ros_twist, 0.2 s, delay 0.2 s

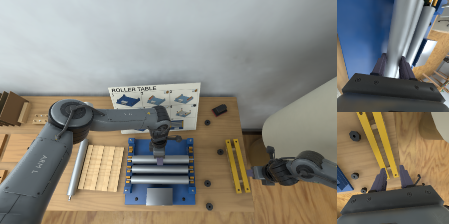R 229 -390 118, 0 0 -100, 0 -100 0, 36. L 295 39 80, -47 0 -88, -88 0 47, 37. Base. Head 0 69. Camera 216 0 915, 36 0 -93, 0 -100 0

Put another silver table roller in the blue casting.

right_twist: {linear: {x: 0.000, y: 0.000, z: 0.000}, angular: {x: 0.00, y: 0.00, z: 0.00}}
right_gripper: {position: 0.036}
left_twist: {linear: {x: 0.000, y: 0.000, z: 0.000}, angular: {x: 0.00, y: 0.00, z: 0.00}}
left_gripper: {position: 0.026}
cmd_vel: {linear: {x: 0.000, y: 0.000}, angular: {z: 0.00}}
head: {pan: 0.00, tilt: 0.00}
